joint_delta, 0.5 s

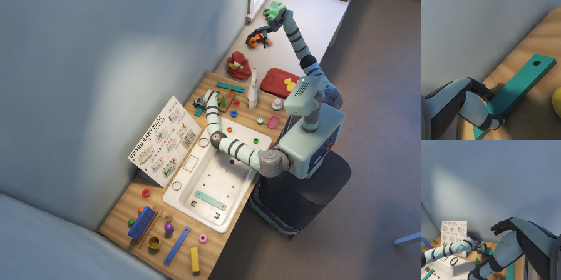R joints 70 49 4 78 136 -111 76, 551 -217 461, -30 83 -47, 94 35 0, 81, tips 12 -9 103, 18 88 104, 3 89 106. L joints 77 26 -57 57 61 -85 91, 693 117 93, 0 -1 -100, -95 -30 0, 33, tips 13 -14 104, 18 -59 105, 4 -60 106. Torso joints 223. Base. Camera -157 727 1597, 38 -28 -88, -71 -70 -8

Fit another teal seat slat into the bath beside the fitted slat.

R500500500501500500500500t500500500i500500500m500500500 L511523519538529465487484t501482496i499511498m500507498 B500500500
